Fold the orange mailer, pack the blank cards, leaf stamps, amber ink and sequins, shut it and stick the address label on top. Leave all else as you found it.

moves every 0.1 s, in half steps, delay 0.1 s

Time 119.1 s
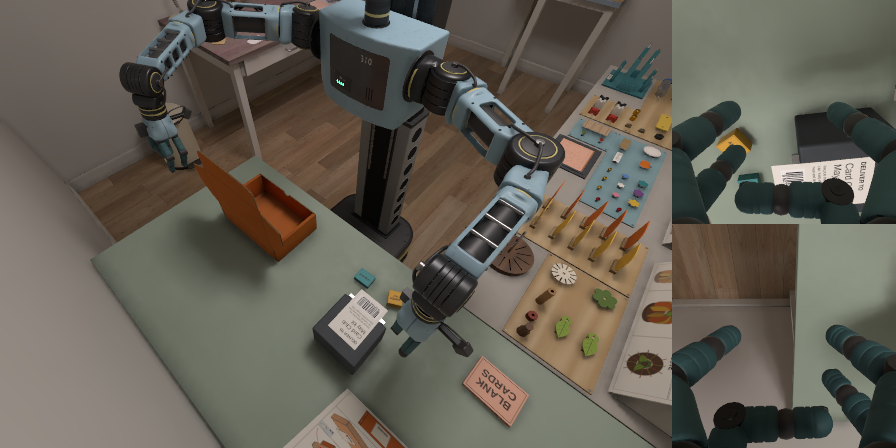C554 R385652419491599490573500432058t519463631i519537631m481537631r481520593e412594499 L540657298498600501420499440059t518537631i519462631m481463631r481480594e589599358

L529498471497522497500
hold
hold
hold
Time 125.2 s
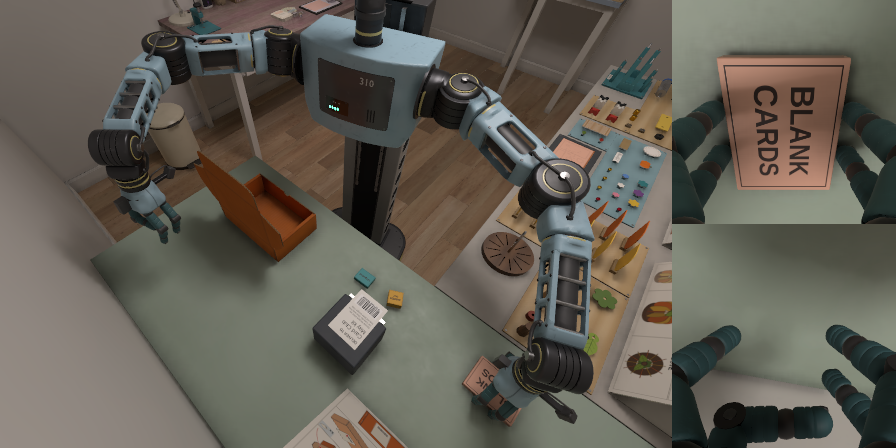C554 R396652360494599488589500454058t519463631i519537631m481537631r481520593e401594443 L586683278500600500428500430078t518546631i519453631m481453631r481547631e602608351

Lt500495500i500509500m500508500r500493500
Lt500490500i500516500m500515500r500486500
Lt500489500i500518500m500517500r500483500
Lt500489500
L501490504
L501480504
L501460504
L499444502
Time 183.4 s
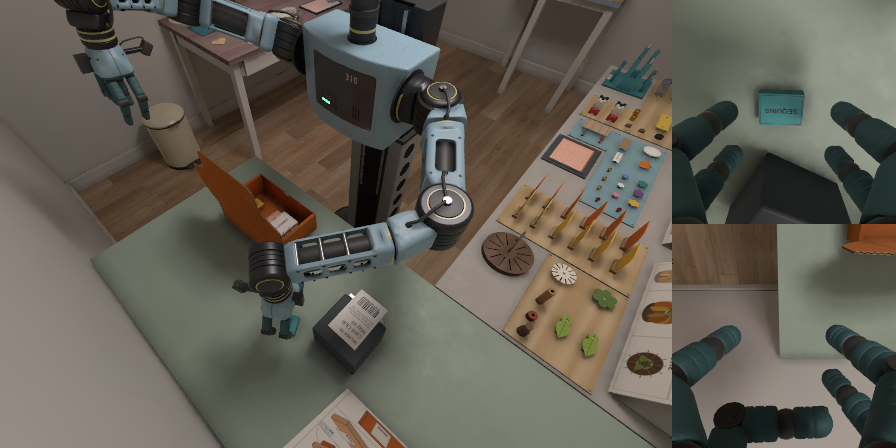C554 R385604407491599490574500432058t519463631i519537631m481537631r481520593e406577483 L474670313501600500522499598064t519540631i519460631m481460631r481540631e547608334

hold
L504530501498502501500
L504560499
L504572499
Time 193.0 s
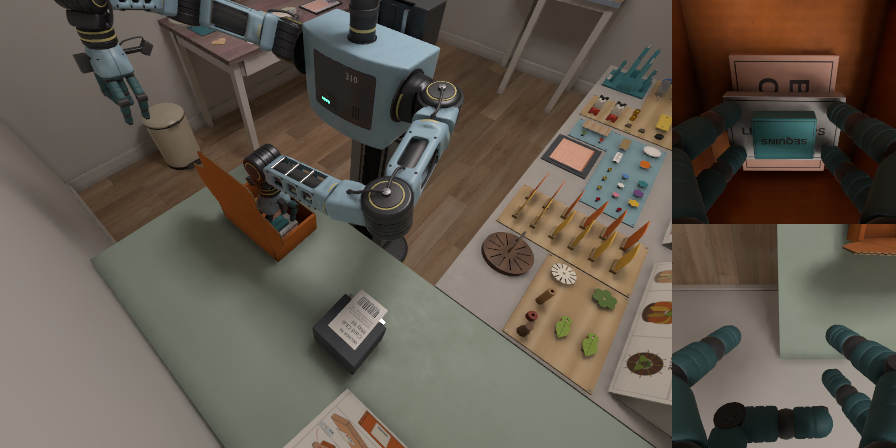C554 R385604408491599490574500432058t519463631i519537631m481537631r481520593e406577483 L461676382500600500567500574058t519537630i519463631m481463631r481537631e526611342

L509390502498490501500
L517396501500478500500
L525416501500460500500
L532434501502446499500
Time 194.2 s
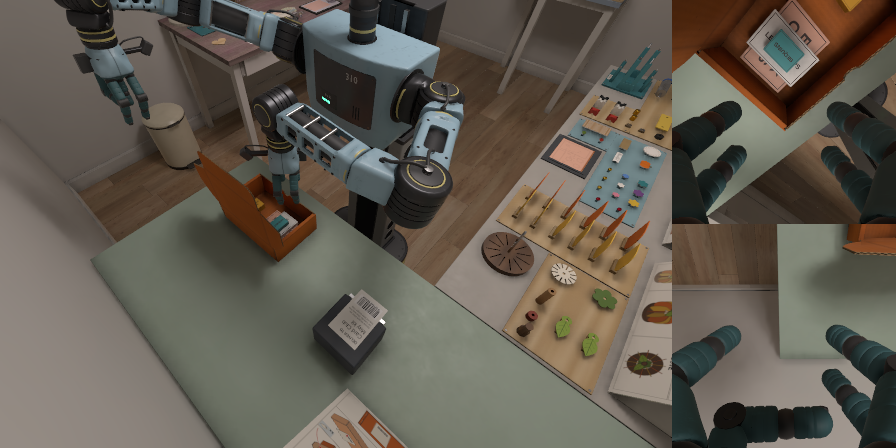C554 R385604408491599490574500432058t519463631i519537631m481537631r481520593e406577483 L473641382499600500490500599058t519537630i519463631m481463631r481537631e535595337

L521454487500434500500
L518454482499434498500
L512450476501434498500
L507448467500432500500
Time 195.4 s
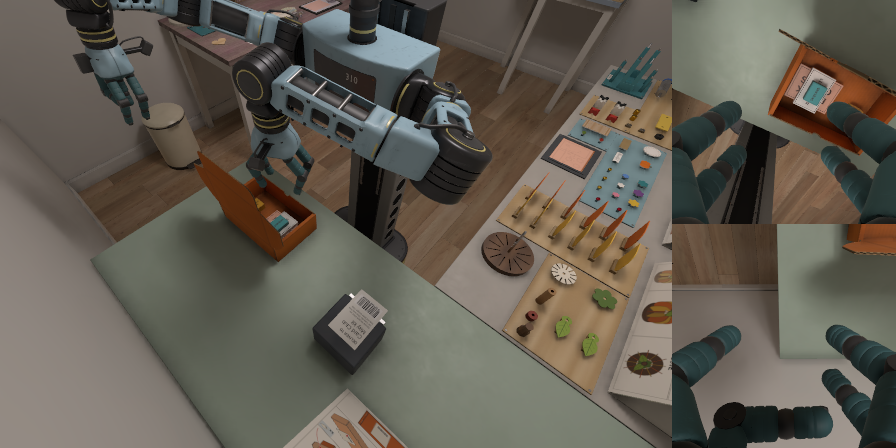C554 R385604408491599490574500432058t519463631i519537631m481537631r481520593e406577483 L474615363500600500402500522058t519537630i519463631m481463631r481537631e544579338

L483452442498432501500e495460518
L484454446498436501500e491462517
L489466464498456501500
hold
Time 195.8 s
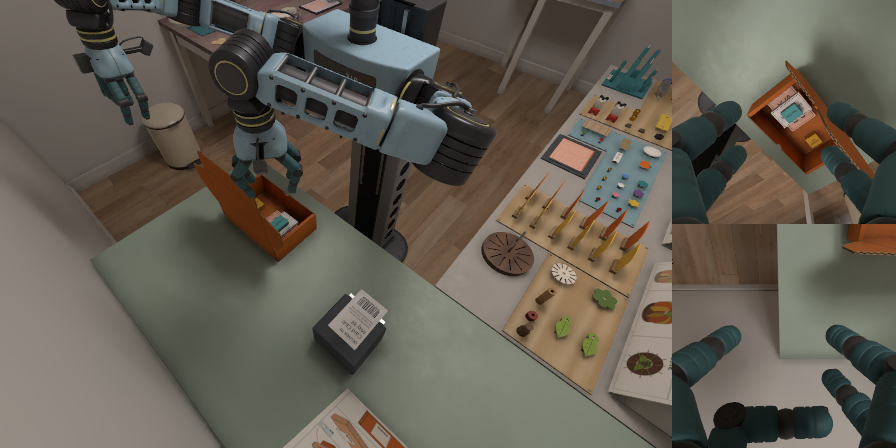C554 R385604407491599490574500432058t519463631i519537631m481537631r481520593e406577483 L470606353500600500402500480058t519537630i519463631m481463631r481537631e543573341

hold
hold
hold
hold
B499499500
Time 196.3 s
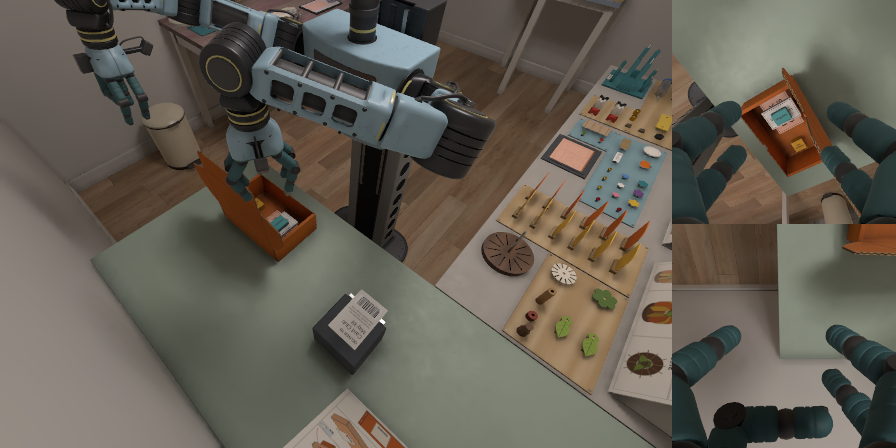C554 R385604408491599490574500432058t519463631i519537631m481537631r481520593e406577483 L469604351500600499404500471058t519537630i519463631m481463631r481537631e542571342

B491496501
B478489502
L504496507501500502500 B464483503
L506492515 B457479503
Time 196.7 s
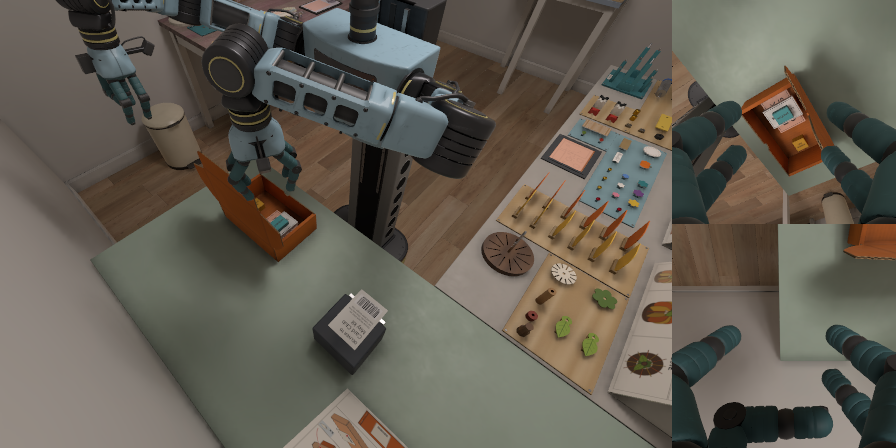C554 R386605410491599491574500433058t519463631i519537631m481537631r481520593e407577487 L471605353501600500404500471058t519537630i519463631m481463631r481537631e544571346

B459480503
B469485502
B484492501
hold
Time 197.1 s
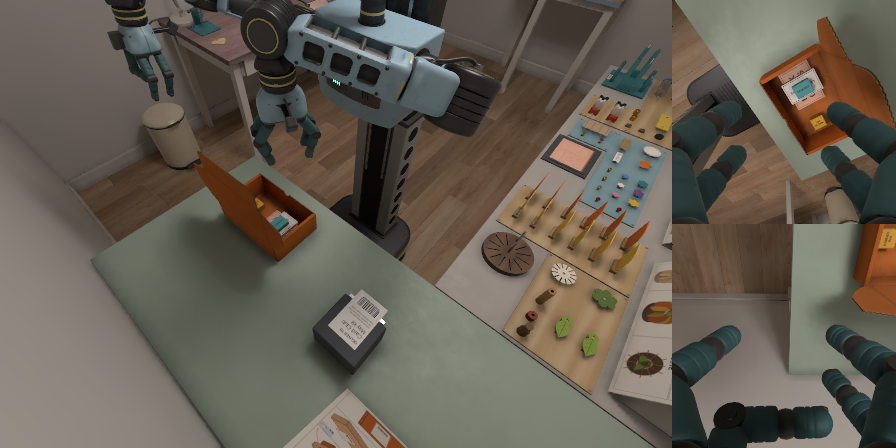C554 R393603430490599489574500433058t519463631i519537631m481537631r481520593e413577503 L478603374499600499405499470058t519537630i519463631m481463631r481537631e550571363

hold
hold
hold
hold
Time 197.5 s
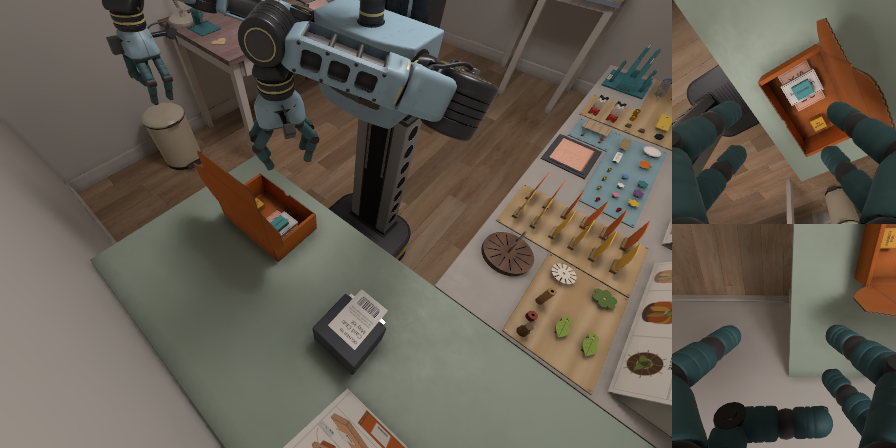C554 R392605427491599490574500433058t519463631i519537631m481537631r481520593e413577504 L477605371500600500405500470058t519537630i519463631m481463631r481537631e550572364

hold
hold
hold
hold
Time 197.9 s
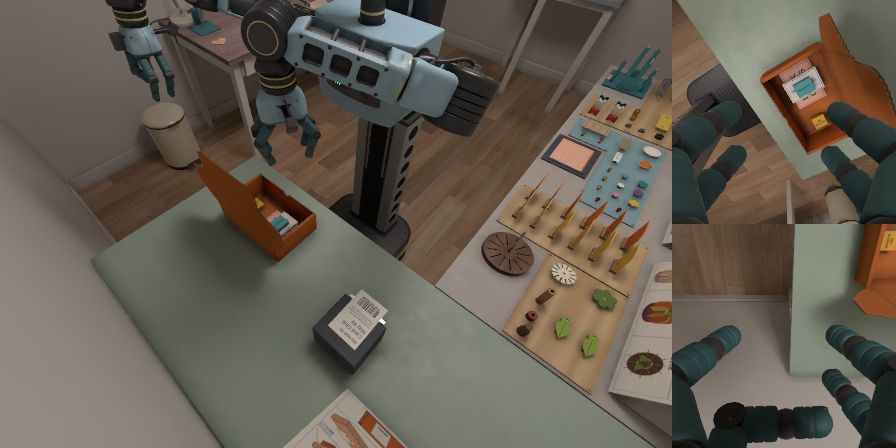C554 R393604429491599490574500433058t519463631i519537631m481537631r481520593e413577504 L477604373500600500405500470058t519537630i519463631m481463631r481537631e551571365

hold
hold
R516512489499476502500t500509500i500490500m500490500r500471533 L495530474503480512500t500490500i500510500m500510500r500490500
R526526474495452506500t500512500i500488500m500488500r500458538 L486564446508460521500t500488500i500512500m500512500r500488500
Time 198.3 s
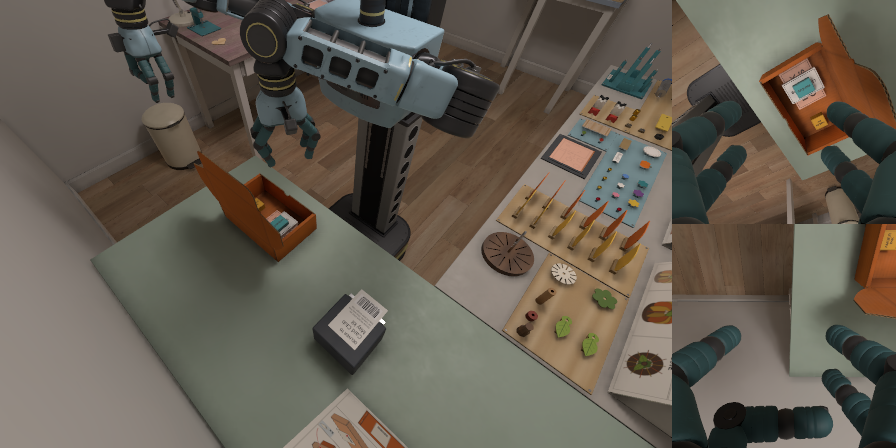C554 R393604429491599490574500433058t519463631i519537631m481537631r481520593e413577504 L477604373500600500405500470058t519537630i519463631m481463631r481537631e551571365

R535538463494434508500t500512500i500488500m500488500 L482588424512444528500t500488500i500512500m500512500r500488500
R536538460495430510500t500502499i500496499m500496499r500477513 L483592420513440532500t500498500i500504500m500504500r500496500
R537538462495430510500t500510497i500484496m500484496r500504499 L481592422511440532500t500490498i500516496m500516496r500484496
R535538465494430508500t500504499i500495499m500495499r500501500 L483586428509444531500t500498500i500504499m500504499r500496499
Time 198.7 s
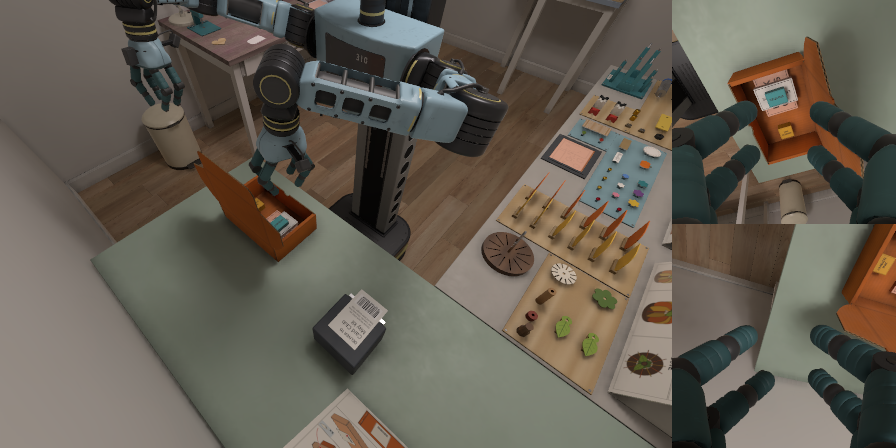C554 R397610423491598484592502462035t519474631i519526631m481526631r481483630e412580504 L474617362485599504417490445035t519525630i519474631m481474631r481526631e557579360

R535538465494430508500t500512497i500483495m500483495r500513495 L488558451506460521500t500489497i500517495m500517495r500483495
R535538465494430508500t500499502i500504502m500503502r500491503 L495530476t500502501i500497501m500497501r500503501
R535538465494430508500i500505502 Lt500494499i500509498m500509498r500491498
R534538465492430509500t500495502 L500500500499498502500t500504502i500492503m500492503r500508503
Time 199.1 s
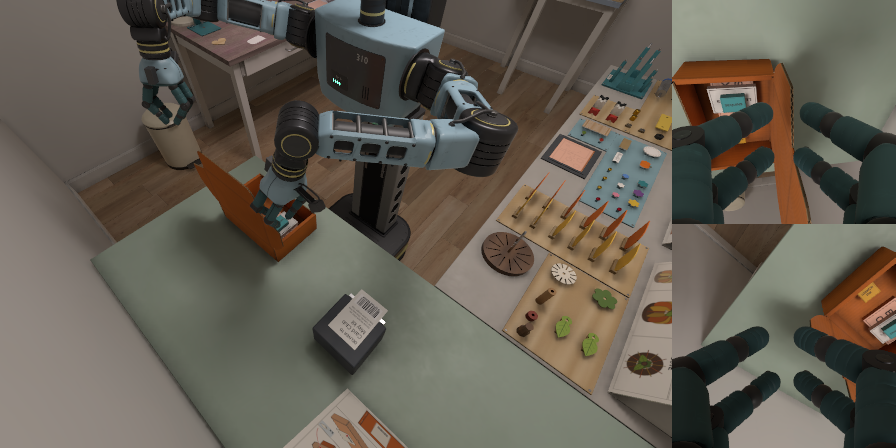C554 R404617416494597478600507504015t519483629i519514628m481514628r481489628e411584502 L471628352471596503436483425016t519518629i519486628m481486628r481514628e562586358

R534538465492430509500r500494501e497516484
R535538463492430509500e498514480
R535538463494430508500
R534536465494434508500
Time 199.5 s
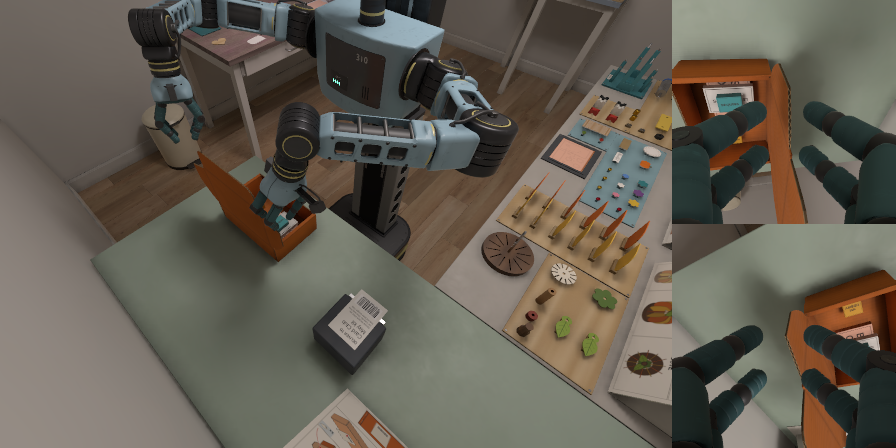C554 R409624409500596472588513545028t519478631i519522631m481521631r481478631e410587499 L471629352470595502437482424026t519521631i519479631m481480631r481521631e563586358

R522524477495456506500 L502500501
R512510490497478503500
hold
hold
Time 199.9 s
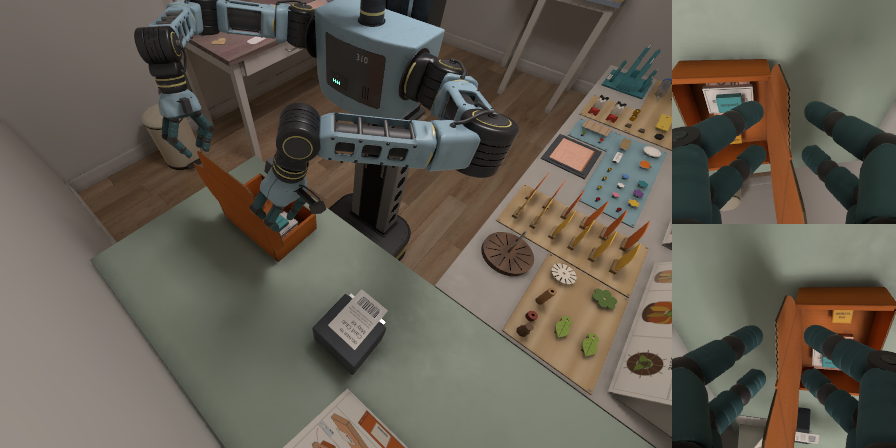C554 R414629404505596471571517569028t519478631i519522631m481521631r481478631e410589496 L471629352470595502437482424028t519522631i519478631m481478631r481522631e563586358

hold
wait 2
R501500502
R499500502 L501498504
hold
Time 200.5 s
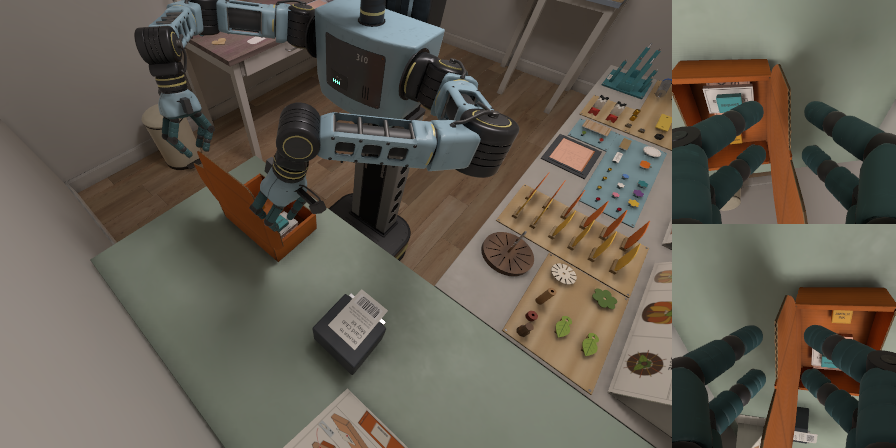C554 R414629404505595471570518569028t519478631i519522631m481521631r481478631e410589496 L471629352470595502437482424028t519522631i519478631m481478631r481522631e563586358

hold
hold
R504528493t500505500i500495500m500495500r500505500 L494528502t500496500i500505500m500505500r500495500
R505556482500498500500 L486556502
R507578473t500505500m500495500r500505500 L480578504500498500500t500496500i500505500m500505500r500495500
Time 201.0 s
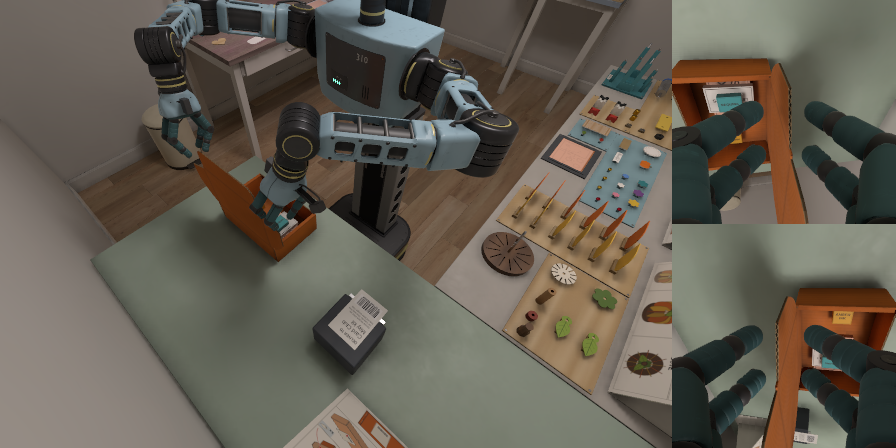C554 R413630404505595471570518569026t519479631i519521631m481521631r481479631e410589496 L470629352470595502437482424027t519521631i519479631m481479631r481521631e563586358

R507578473t500505500i500495500m500495500r500505500 L480578504t500496500i500505500m500505500r500495500
R506554484t500505500i500495500m500495500r500505500 L487554504t500496500i500505500m500505500r500495500
Rt500505500m500495500r500505500 Lt500496500i500505500m500505500r500495500
R504504501t500505500i500495500m500495500r500505500 Lt500496500i500505500m500505500r500495500
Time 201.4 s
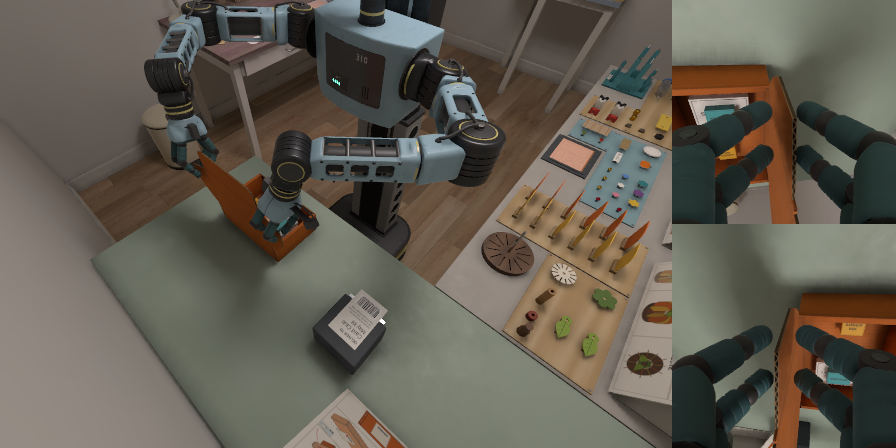C554 R414643399506596471570517570014t519485631i519515631m481515631r481485631e410594492 L467643352471596502438483424015t519516631i519485631m481485631r481515631e560591357

Rt500505500i500495500m500495500r500505500 Lt500496500i500505500m500505500r500495500
Rt500505500i500495500m500495500r500505500 L502500501t500496500i500505500m500505500r500495500
Rt500505500i500495500m500495500r500505500 Lt500496500i500505500m500505500r500495500
Rt500503500i500495500m500499500r500505500 Lt500496500i500505500m500505500r500495500
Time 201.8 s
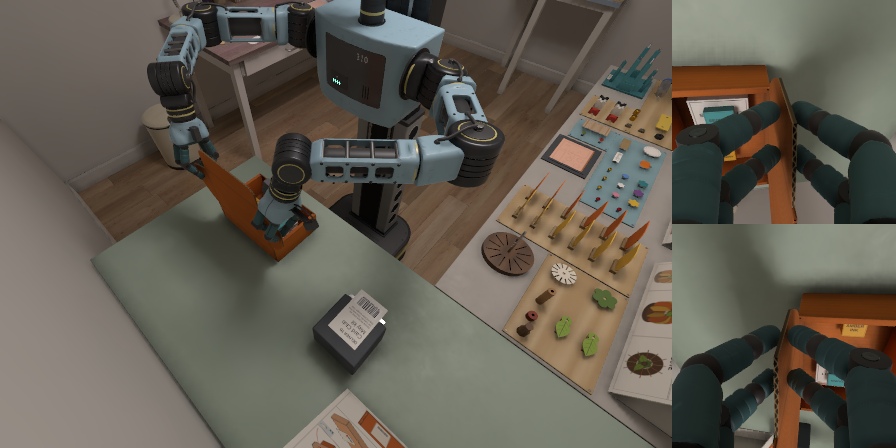C554 R415643399505595471570517570003t519491631i519510631m481509631r481490631e410595492 L467643353470595502438482424005t519511631i519490631m481491631r481510631e560591357

R501498502500502500500t500504498i500495498m500494497r500505498 L502498501500496500500i500504500m500501500r500500499
R506500505503520497500t500510495i500486493m500484492r500514493 L504498507505478496500t500495497i500509495m500509495r500490495
R511500509508542491500t500515491i500478486m500476486r500522486 L508498512510458493500t500489494i500518490m500519490r500480490e490486503
R516498512511558486500t500516491i500476486m500475485r500523486 L509498518514444492500t500484491i500524485m500525485r500474485
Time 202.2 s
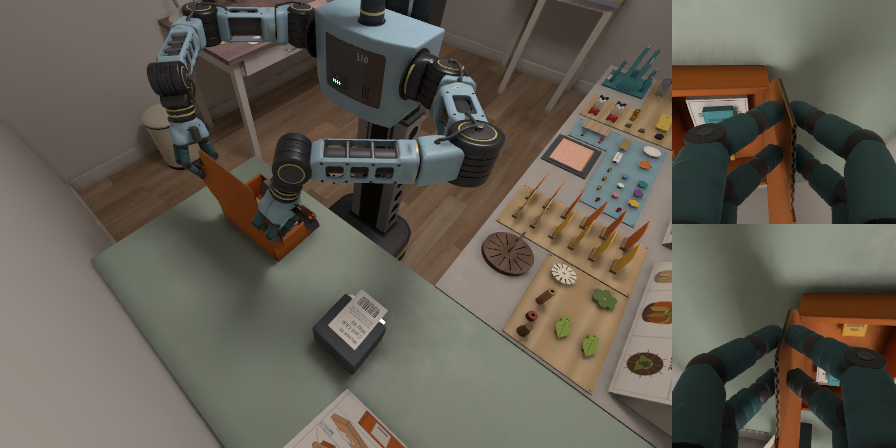C554 R415644399505596471572517568000t519493631i519508631m481508631r481493631e410594492 L467643353471596502441483421000t519509631i519493632m481492631r481509631e560591357

R518496511512564484500i500477486 L510498520516438491500r500476486
R520496511509564483500i500478487 L508498521518436491500i500522487
R521498508509564483500r500521487e504488491 L506498521519436492500i500521487
R521498506505562482500 L504498522520436496500
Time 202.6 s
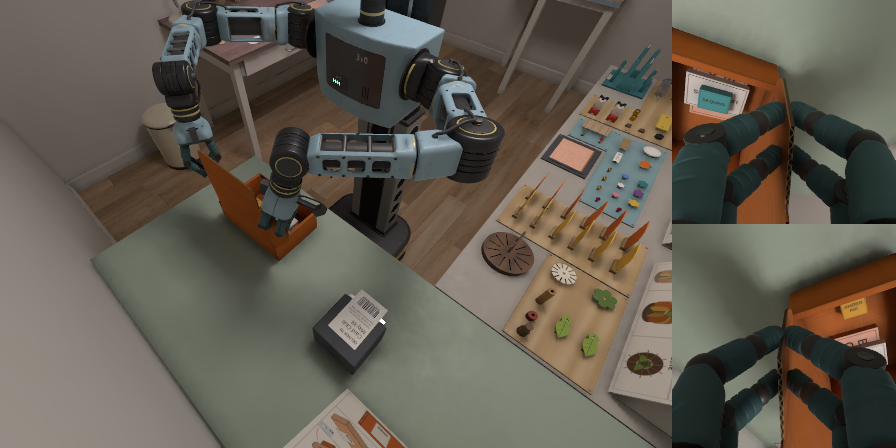C554 R417643401504597476592506538000t519493630i519507630m481507631r481494630e410593491 L468643356475597501472494404000t519508630i519495630m481493631r481506630e559589358

R522498504503562482500 L502498522518436499500
R521498502501564481500 L500498521519436501500
R521498500501564481500 L498498521520436503500
R520498498498564480500 L495498520518438505500
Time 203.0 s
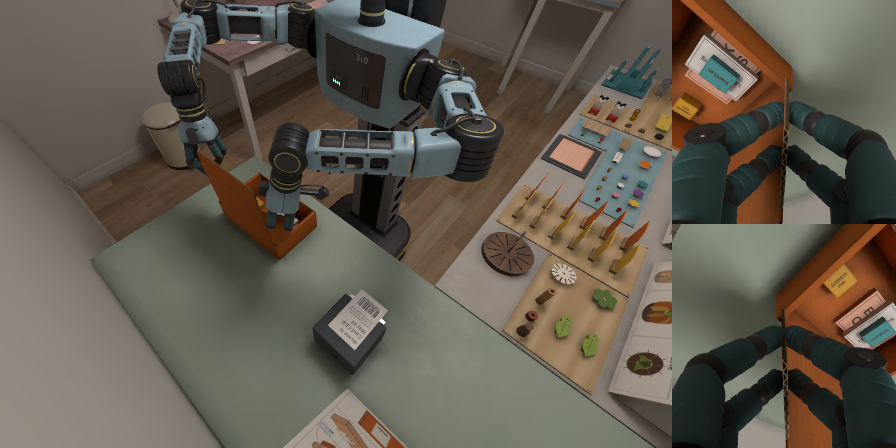C554 R421643402505597477600495500000t519494630i519507630m481507631r481494630e411592491 L469643359476597503511506401000t519508630i519495630m481493631r481506630e559588358

R522498498496564480500 L495498520518438505500
R522498496492564481500 L494498521517438508500e504494501
R519498494491564484500 L492498521516436512500e504494501
R519500492489562484500 L489500520514436513500t500486493i500522486m500525484r500478487e506496500
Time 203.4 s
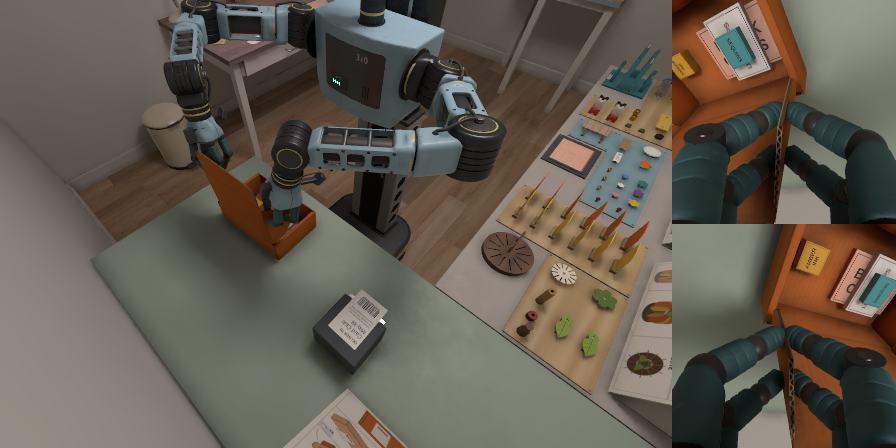C554 R424643401507596473591483462000t519494630i519507631m481508631r481494630e410592492 L468643362472596504547517413000t519507630i519494630m481493631r481506630e560588358

R518500491487562485500t500514493i500476486m500475485 L489500518515436514500e506496500
R518500489485562486500 L488500516513436515500
R516498489486560487500 L487498514511440516500
R512498492489542491500 L491498511508460512500
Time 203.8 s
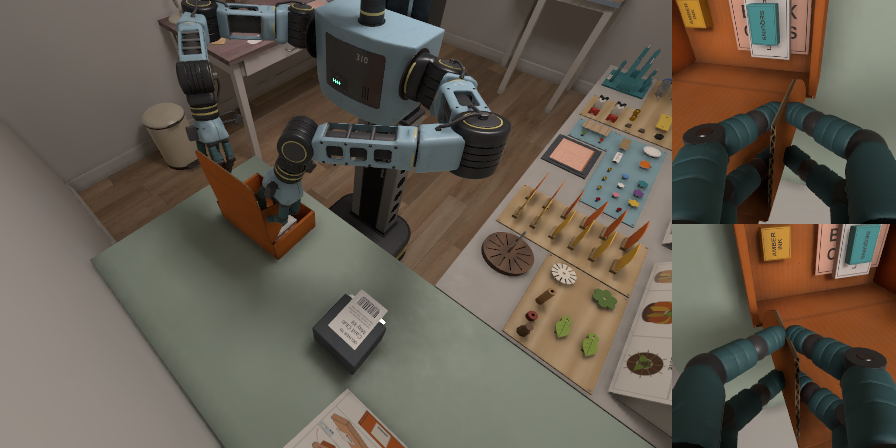C554 R427643399503593465569472433000t519494630i519508631m481508631r481495630e410592494 L465643365464593499575528439000t519507629i519494630m481493631r481506630e561587358

L496498507504480507500
R504498501498506499500i500475484m500474484r500520489 Lt500487494i500524485r500479488
R502500501
hold
